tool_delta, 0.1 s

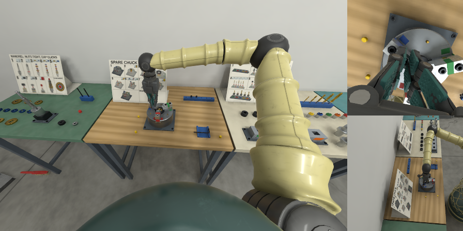R -121 439 556, 0 100 0, 100 0 -10, 8. Base. Head -15 45. Camera 1427, 0 71 71, 100 0 0

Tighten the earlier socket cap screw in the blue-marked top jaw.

R500500501500500549496 B500500500 E501500
